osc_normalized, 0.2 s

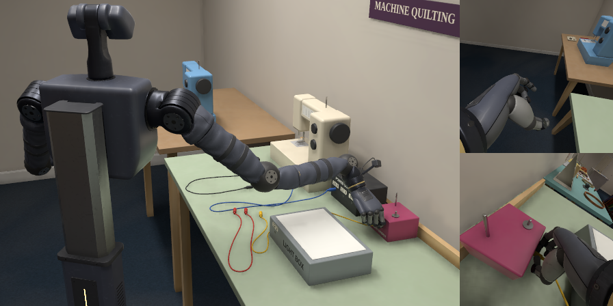R 309 -796 31, 12 -17 -98, -81 -59 0, 0, tips 15 36 106, 18 56 109, 7 45 63, -10 43 55, -22 42 50. L 534 170 194, 54 -31 -79, -50 -87 0, 48, tips 15 -4 124, 15 -89 125, 6 -43 74, -10 -40 66, -21 -39 60. Base. Camera -1308 -734 894, 90 24 -36, 25 -97 -1

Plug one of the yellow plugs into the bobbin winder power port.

[0.000, 0.000, 0.000, 0.000, 0.000, 0.000, 1.00, 0.000, 0.000, 0.000, 0.000, 0.000, 0.000, 0.000, 0.000, 0.000, 0.000, 0.000, 0.000, 0.000, 0.000, 0.000, 0.000, 0.000, 0.000, 0.000, 0.000, 0.000, 0.00, 0.000, 0.000, 0.000, 0.000, 0.000, 0.000, 0.000, 0.000, 0.000, 0.000, 0.000, 0.000, 0.000, 0.000, 0.000, 0.000, 0.000, 0.000]
